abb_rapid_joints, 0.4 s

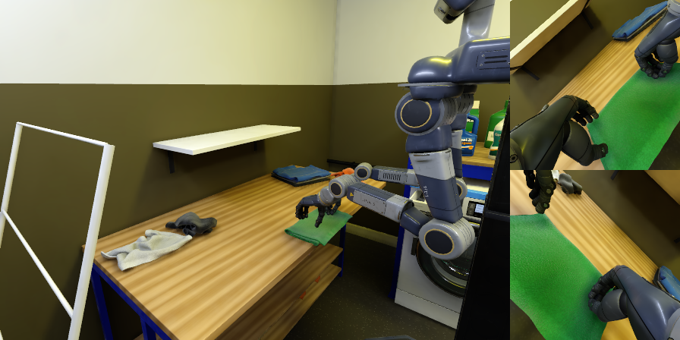R joints 32 -6 -42 95 0 -51 -5, 446 -102 824, 4 1 -100, 97 24 4, 0, tips 15 42 123, 20 55 125, 4 53 124, -13 51 122, -28 53 110. L joints -11 -12 -2 108 3 -48 -4, 428 107 875, 18 -5 -98, -95 27 -18, 49, tips 15 -15 124, 21 -79 126, 4 -79 125, -13 -79 122, -28 -80 111. Torso joints 680. Base. Camera -42 958 1354, 64 -72 -28, -75 -66 -3
T_ROB_R: MoveAbsJ [32.3,-5.8,-42.4,94.9,-0.4,-51.4,-5.3], vmax, fine, tool0;
T_ROB_R: g_MoveTo 0.0;
T_ROB_R: Set_thumb [14.6,42.3,122.8];
T_ROB_R: Set_index [20.4,54.8,124.7];
T_ROB_R: Set_middle [4.3,53.3,124.2];
T_ROB_R: Set_ring [-12.5,50.9,121.8];
T_ROB_R: Set_little [-28.0,52.9,109.6];
T_ROB_L: MoveAbsJ [-11.2,-12.5,-1.5,107.6,2.9,-47.5,-4.2], vmax, fine, tool0;
T_ROB_L: g_MoveTo 48.6;
T_ROB_L: Set_thumb [15.0,-15.2,124.4];
T_ROB_L: Set_index [21.3,-78.8,125.8];
T_ROB_L: Set_middle [3.9,-78.8,125.4];
T_ROB_L: Set_ring [-12.7,-79.0,122.1];
T_ROB_L: Set_little [-27.9,-80.2,110.7];
Set_torso [680.3];
Set_base [0.0,0.0,0.0];

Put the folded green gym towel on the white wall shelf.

T_ROB_R: MoveAbsJ [32.3,-5.7,-42.4,94.6,-0.4,-51.3,-5.2], vmax, fine, tool0;
T_ROB_R: Set_thumb [15.7,44.0,122.9];
T_ROB_R: Set_index [20.4,53.8,124.7];
T_ROB_R: Set_middle [4.3,53.2,125.3];
T_ROB_R: Set_ring [-12.5,51.2,121.7];
T_ROB_R: Set_little [-27.9,52.9,109.6];
T_ROB_L: MoveAbsJ [-11.9,-27.3,-1.7,111.6,4.3,-23.5,-5.6], vmax, fine, tool0;
T_ROB_L: g_MoveTo 80.2;
T_ROB_L: Set_thumb [15.2,0.7,124.3];
T_ROB_L: Set_index [21.3,-94.7,125.6];
T_ROB_L: Set_middle [3.9,-94.8,125.3];
T_ROB_L: Set_ring [-12.7,-95.0,121.1];
T_ROB_L: Set_little [-27.5,-96.0,106.4];
